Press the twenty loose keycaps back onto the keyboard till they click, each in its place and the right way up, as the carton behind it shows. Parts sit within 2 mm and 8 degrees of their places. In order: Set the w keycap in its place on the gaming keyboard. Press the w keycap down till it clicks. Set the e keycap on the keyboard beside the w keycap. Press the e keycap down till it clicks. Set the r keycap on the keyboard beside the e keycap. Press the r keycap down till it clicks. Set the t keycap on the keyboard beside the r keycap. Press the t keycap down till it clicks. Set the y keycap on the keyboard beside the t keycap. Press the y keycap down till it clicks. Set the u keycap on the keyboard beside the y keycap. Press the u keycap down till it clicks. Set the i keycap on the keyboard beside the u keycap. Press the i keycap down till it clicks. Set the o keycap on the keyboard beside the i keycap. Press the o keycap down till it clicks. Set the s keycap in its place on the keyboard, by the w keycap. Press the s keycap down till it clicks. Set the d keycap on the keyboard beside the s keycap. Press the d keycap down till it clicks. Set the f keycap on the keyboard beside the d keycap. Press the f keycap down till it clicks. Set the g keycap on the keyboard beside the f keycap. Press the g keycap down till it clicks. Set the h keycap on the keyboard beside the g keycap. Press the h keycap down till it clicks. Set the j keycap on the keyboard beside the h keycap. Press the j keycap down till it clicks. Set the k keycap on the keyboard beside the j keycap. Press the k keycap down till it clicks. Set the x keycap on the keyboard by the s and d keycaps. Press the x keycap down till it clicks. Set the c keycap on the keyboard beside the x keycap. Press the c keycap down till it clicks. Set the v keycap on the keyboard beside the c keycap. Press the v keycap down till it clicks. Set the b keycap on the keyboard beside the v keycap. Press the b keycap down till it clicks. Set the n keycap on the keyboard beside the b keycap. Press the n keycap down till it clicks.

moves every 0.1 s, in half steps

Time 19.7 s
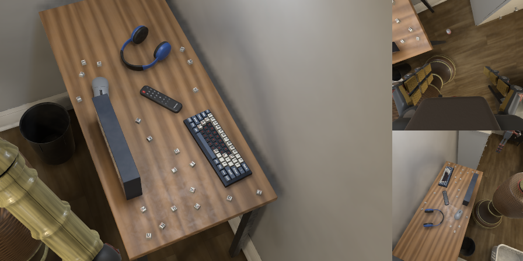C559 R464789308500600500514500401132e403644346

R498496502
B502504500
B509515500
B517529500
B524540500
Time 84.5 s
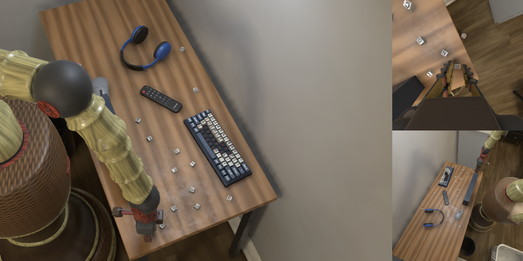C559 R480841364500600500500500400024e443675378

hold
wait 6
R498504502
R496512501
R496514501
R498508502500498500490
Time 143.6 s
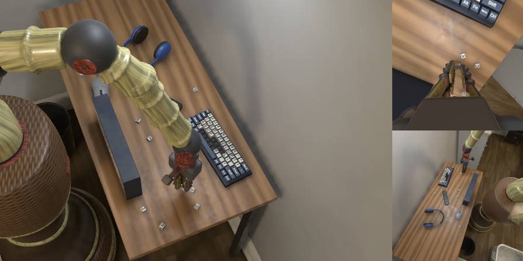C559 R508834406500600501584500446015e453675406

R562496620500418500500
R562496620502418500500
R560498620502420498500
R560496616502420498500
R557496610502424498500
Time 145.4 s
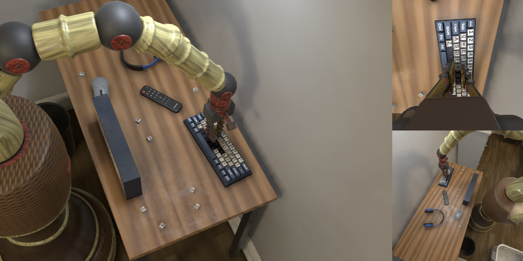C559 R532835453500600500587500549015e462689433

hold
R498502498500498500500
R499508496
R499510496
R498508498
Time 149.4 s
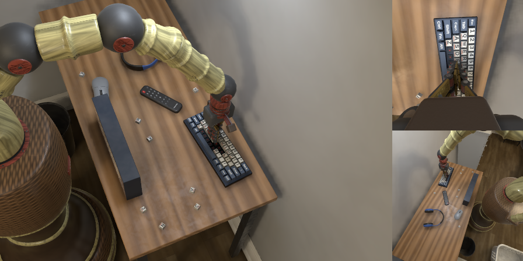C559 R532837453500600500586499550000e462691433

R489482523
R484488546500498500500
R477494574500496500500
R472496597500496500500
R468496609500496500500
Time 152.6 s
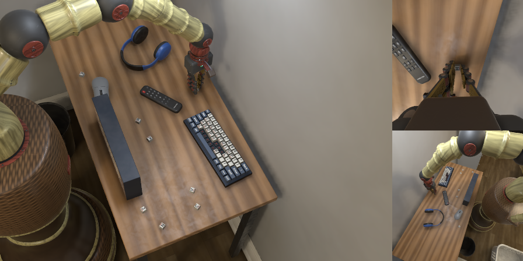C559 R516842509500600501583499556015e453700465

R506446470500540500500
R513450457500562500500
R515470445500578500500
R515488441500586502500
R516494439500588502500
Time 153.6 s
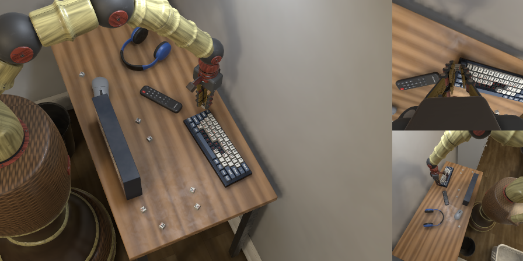C559 R523833483501600500569500428015e456690449

R516498439500588500500
R516496439500590500500
R516496439500590500500
R516496439500590500500
R515496441500588500500
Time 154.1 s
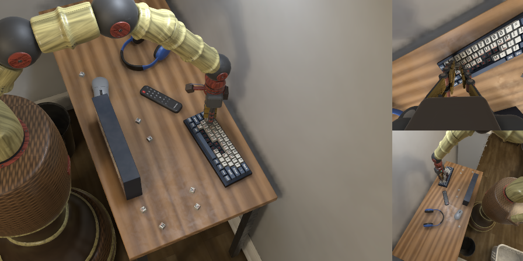C559 R528833467500600500495500400015e459689441

R515496441498588498500
R516496439498588498500
R515496441500588500500
R515496445502582500500
R509498457500564500500
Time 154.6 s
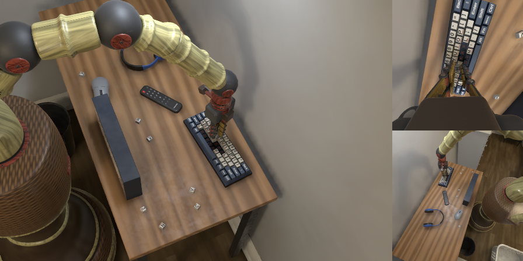C559 R533833452500600500425501433015e462689432

R506500470500542500500
R502502484500522500500
R501502492
R498500498500502498500
hold
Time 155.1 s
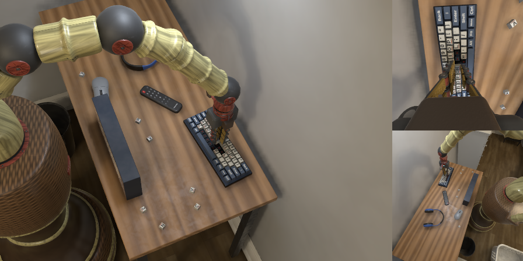C559 R534834448501600500413501450015e463689430

hold
hold
hold
R500502498
R500508498500498500500
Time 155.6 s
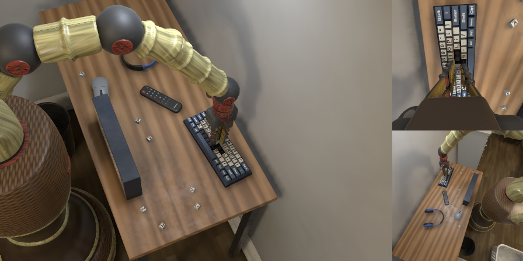C559 R534835448501600500413501450015e463690430

R498512498
R498510498
R496506498
R498500498500500500505
R498498498
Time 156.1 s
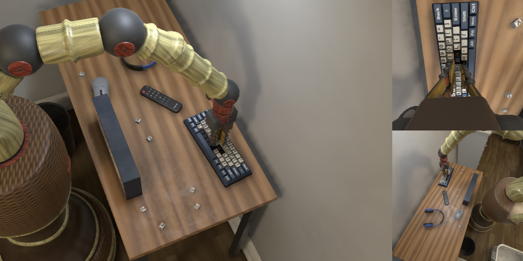C559 R534838448501600500414501450015e463692430

hold
hold
hold
hold
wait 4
R498494498
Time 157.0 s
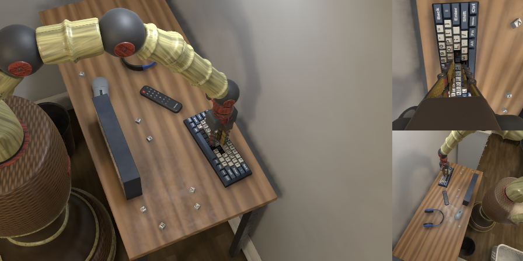C559 R534838448501600500414501450020e464692430

R498490498500500500480
hold
hold
hold
hold
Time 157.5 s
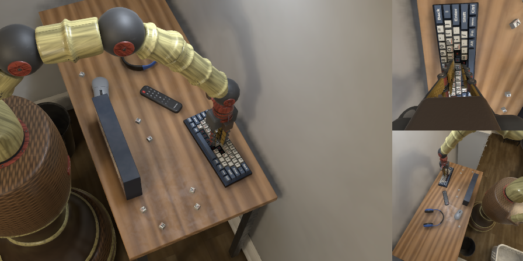C559 R534837448500600500414500450018e463691430

hold
hold
hold
R498498498
R496504498
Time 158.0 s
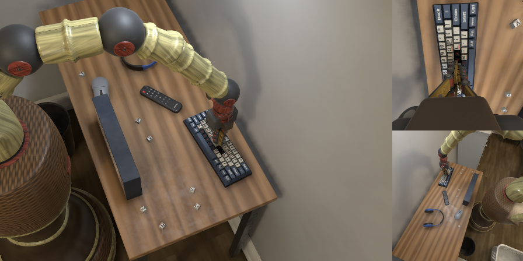C559 R534837448500600500414500450000e463691430

R496512498
R494516497
R492518497
R488526497
R486534496
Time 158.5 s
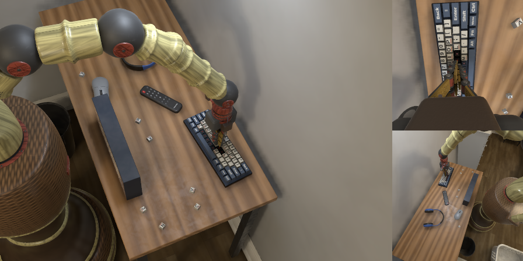C559 R534838448502600500414502450000e464693430

hold
hold
R492518497
R496506498
R498496498
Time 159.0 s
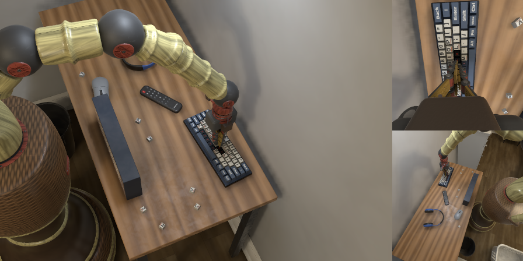C559 R534838448500600500414501450000e464693430

R498488498
R497482496
R489476489500500498524
R471482470500498500500
R452490450500496500500
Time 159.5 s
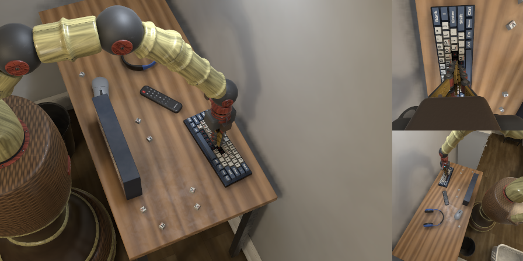C559 R532836446501600500414501449000e462689429

R430494427500496500500
R414494409500494500500
R408496400500494500500
R406496400500494502500
R406498400500494502500
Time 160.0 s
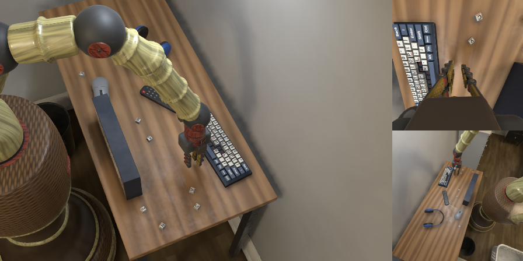C559 R510835423501600501417501445024e454677416

R408498400500494502500
R406498400500492502500
R405498402498492502500
R407498402498494500500
R413500409498494500500
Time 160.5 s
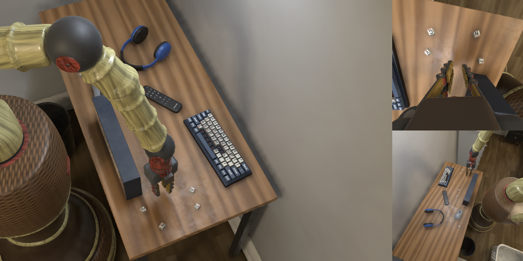C559 R486835397501600501420501440024e444670400

R430510427
R452522448498496502500
R473526473
R491520491
R498510500
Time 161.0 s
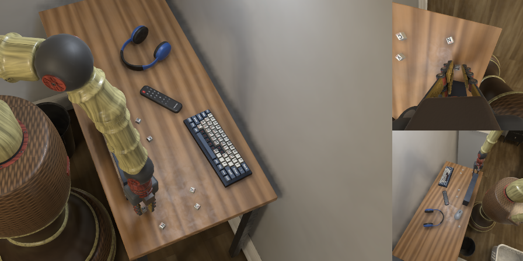C559 R475840385501600500422501438024e443672391

Re517506496
hold
hold
hold
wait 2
R500498502
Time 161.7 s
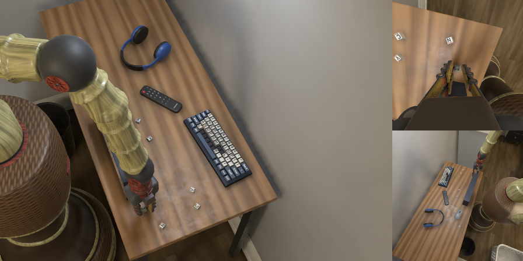C559 R475841385501600500422500438024e444672391

hold
hold
hold
R493500505
R489506511
R491510511
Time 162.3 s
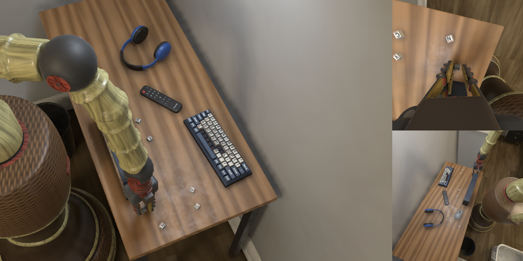C559 R474842386501600500422500438024e444673392

R495508505
R498506502
R498504500502502500490
hold
R500498500500500500500
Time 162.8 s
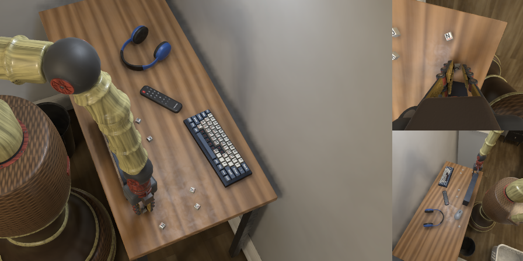C559 R474844386500600501421501438024e445674391

hold
hold
hold
R498496500
R500488502
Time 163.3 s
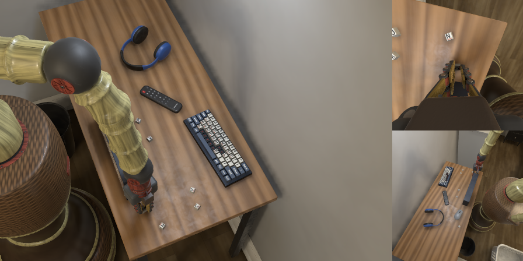C559 R474844386500600500421500438015e446674392

R505476509
R525456525500502500500
R547444544500504500500
R571454565500504500500
R589474581500506500500
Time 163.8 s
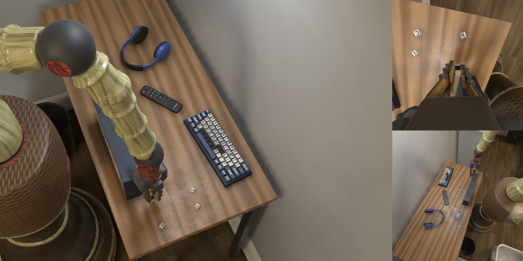C559 R483834395500600500420500440015e444668399

R596490590500506500500
R598496591500506500500
R598498591502508498500
R598496591502508498500
R596496588502506498500
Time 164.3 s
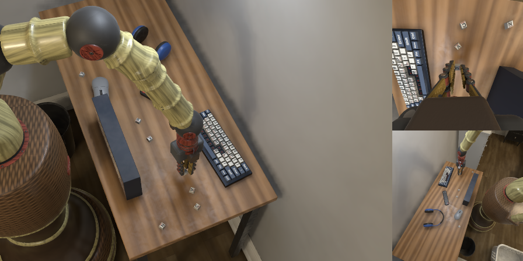C559 R509833419500600500416500445015e453676414

R598498589502506498500
R594498586502508498500
R589498581
R571498565502504498500
R549500544502504498500
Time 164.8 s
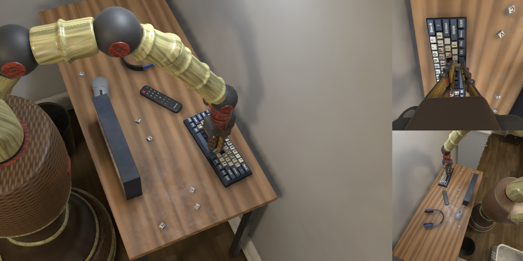C559 R533834441499600500414499449015e463688426

R526502521
R507502505
R498502498
R498498498500500498500
hold
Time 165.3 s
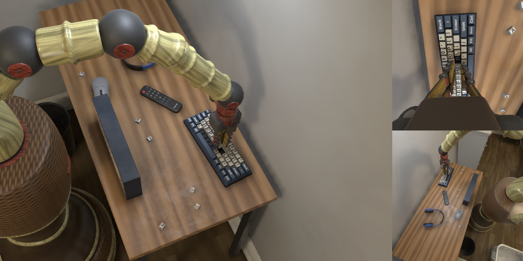C559 R536835445500600500413500450015e464690428

hold
hold
hold
R497496496
R497496494
hold
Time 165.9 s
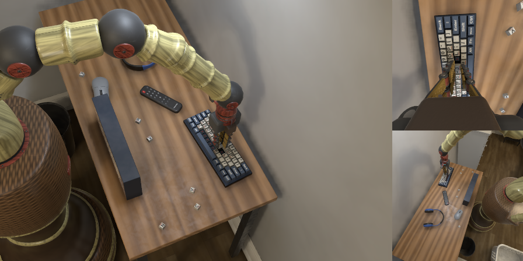C559 R536835444501600500413501450015e464690428

hold
hold
R498502500
R498506500
R498510500
R500508498
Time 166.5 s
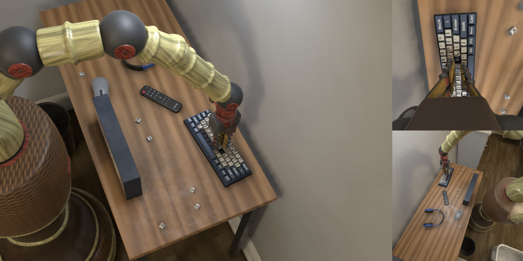C559 R536836444501600500413501450015e464691428

R498504498
R498500498500500500505
hold
hold
hold
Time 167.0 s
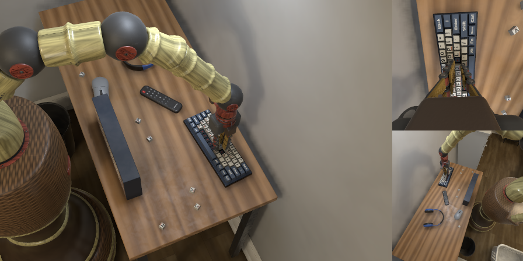C559 R536838444500600500413500450017e465692428

hold
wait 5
R498494498
R498492498500500500480
R498492498
hold
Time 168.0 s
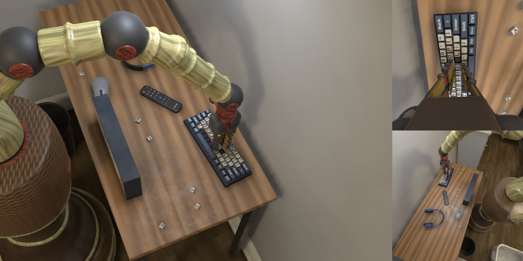C559 R537837444500600500413500450020e465692428

hold
hold
hold
hold
hold
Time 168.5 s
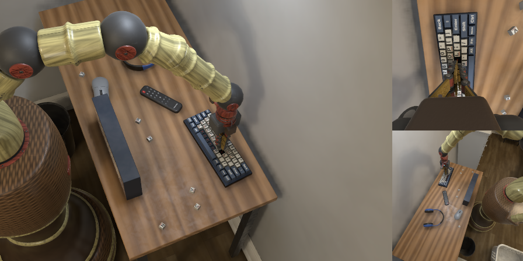C559 R537837444500600500413500450000e465692428

hold
R496504498
R496510498
R494516497
R492518497
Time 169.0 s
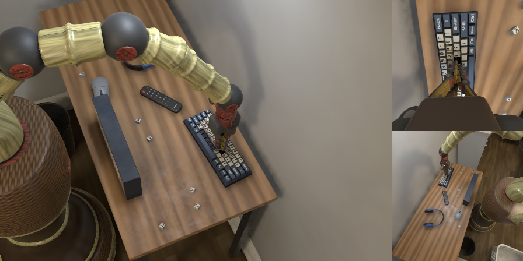C559 R536838444501600500413500450000e465693428

R488526497
R488530497
R488532497
hold
hold
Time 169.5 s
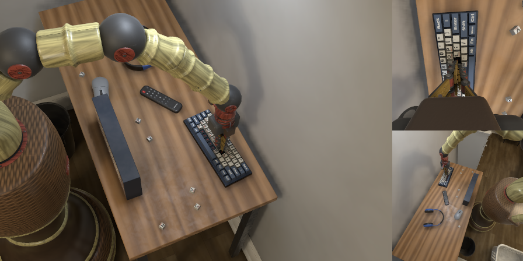C559 R536838444501600501413502450000e465694428

R492518497
R496504498
R498496498
R498488498
R496478500
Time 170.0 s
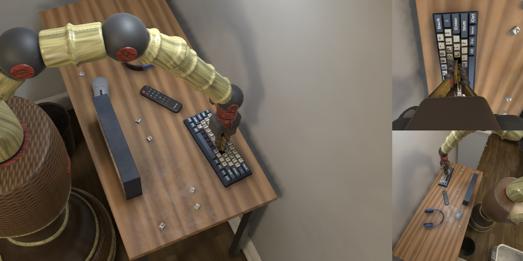C559 R537838444500600500413500450000e465693428

R488470503500498498524
R466474516500494500500
R444484531500492500500
R419492549500488500500
R398496560500484500500
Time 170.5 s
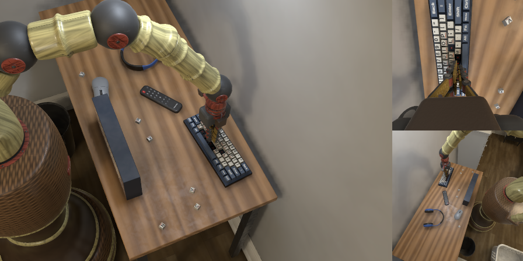C559 R526834451501600500416501445005e459685432

R387496565502480500500
R385496566502480502500
R385496566500482502500
R387498567500482502500
R387498567502480502500
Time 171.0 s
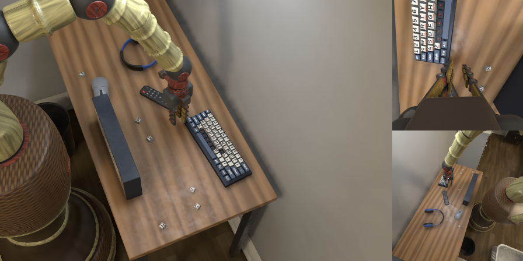C559 R496834469501600500427501432024e445676444

R385498566502480502500
R387496567502482500500
R385496566502482500500
R385496566502482502500
R385498566500482502500
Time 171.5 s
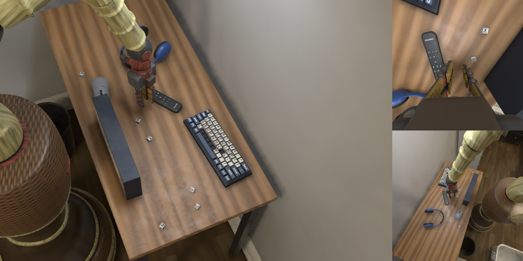C559 R466834486501600500440501420024e430670457

R387498569500480502500
R387498569502480502500
R387496567502482502500
R387496567502482502500
R385498568502482502500
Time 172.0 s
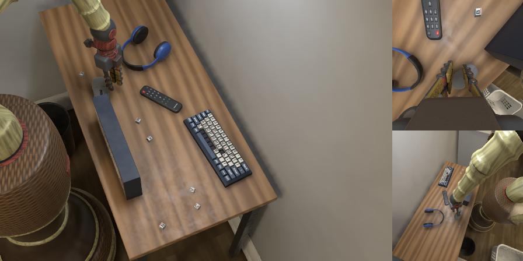C559 R436834504501600500454500411024e412668470

R385498568502482502500
R389498567502482502500
R395502564502482502500
R417516550502486502500
R443530535502490502500
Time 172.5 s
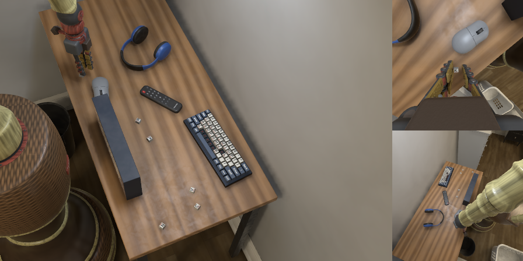C559 R408836520501600500469500405024e395670480

R470530518
R489522507
R498508502502500500500
hold
R498496498
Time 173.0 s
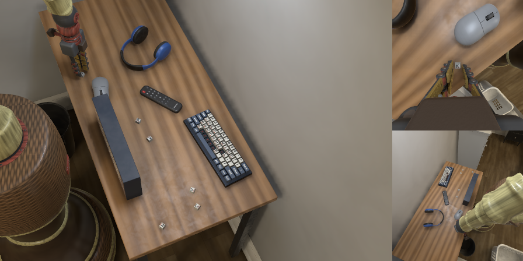C559 R405841523501600500471501404024e393675484

hold
R500498498
R500506498
R500512498
R498512498
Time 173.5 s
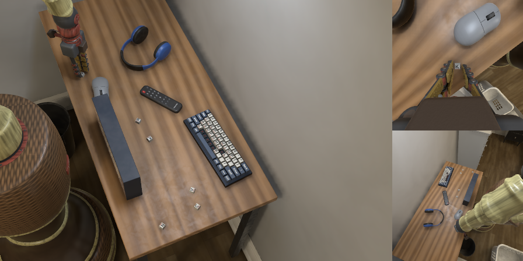C559 R405843523501600500471501404024e393676485

R498508500500500500490
hold
hold
hold
hold
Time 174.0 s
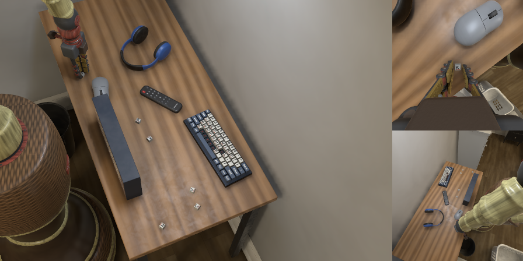C559 R405844523501600500471500404023e394677486

hold
hold
hold
hold
R498490498
R500478498
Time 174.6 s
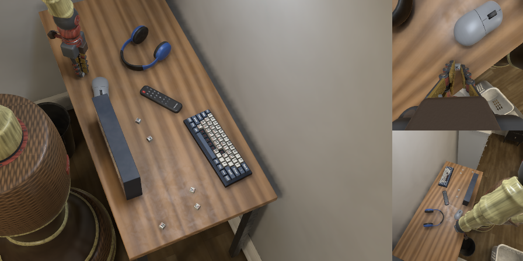C559 R405843523501600500471500404015e394677486

R500458498
R505444493500498500500
R522446483500496500500
R544460471500492500500
R570480454500488500500
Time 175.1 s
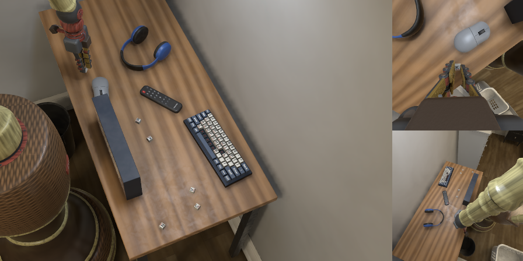C559 R412832519501600501475501403015e395668478

R590492441500484500500
R601498432498482500500
R605496432498482500500
R605496432500482498500
R605496430500480498500
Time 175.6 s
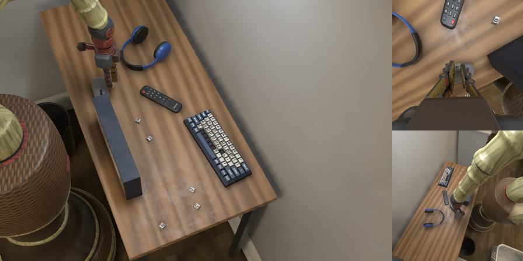C559 R439832502500600501491501400015e412667468

R605498430498480498500
R607498431498482498500
R607498431498482498500
R607496431498482498500
R607496431500480498500
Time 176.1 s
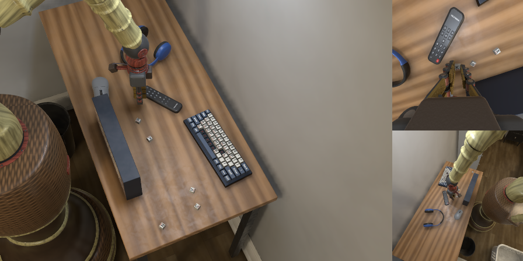C559 R467832484499600501508501400015e429669456

R605496432500480498500
R605498430498482498500
R607498431498482498500
R607498431498480498500
R607498433499480496500
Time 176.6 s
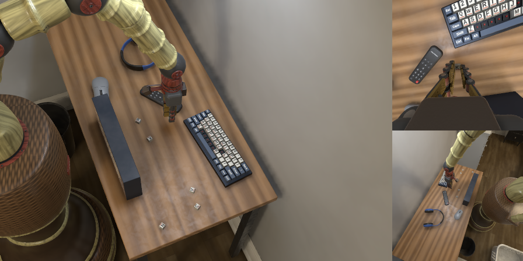C559 R496832466499600501526501403015e444674443

R607498433498482498500
R607496433500482498500
R607496431500480498500
R605496430498482498500
R601496434498482498500
